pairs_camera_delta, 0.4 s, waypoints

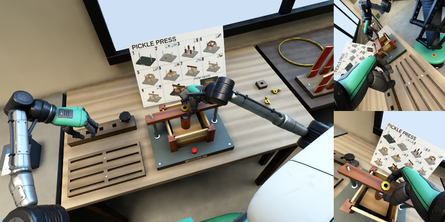R 78 -11 778, -18 63 75, -25 -77 59, 31, tips 15 23 124, 24 68 125, 6 69 125, -10 43 56, -22 41 51. L -277 84 715, 10 58 81, -97 23 -5, 19, tips 15 -30 125, 24 -64 125, 7 -64 125, -9 -40 66, -22 -39 59. Base. Camera 796, -10 -58 -81

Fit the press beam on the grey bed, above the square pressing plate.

R: position x=+0 y=+0 z=+1 grip=+2 thumb thumb_x=+0 thumb_y=-1 thumb_z=+0 index index_x=+0 index_y=+1 index_z=+0 middle middle_x=+0 middle_y=+1 middle_z=+0 ring ring_x=+0 ring_y=+0 ring_z=+0 little little_x=+1 little_y=-1 little_z=+1 | L: position x=+0 y=+0 z=+0 grip=-1 thumb thumb_x=+0 thumb_y=+0 thumb_z=-1 index index_x=+0 index_y=+0 index_z=+0 middle middle_x=+0 middle_y=+0 middle_z=+0 ring ring_x=+0 ring_y=+0 ring_z=+0 little little_x=+0 little_y=+0 little_z=+0 | base forward=+0 left=+0 turn_left=+0.0
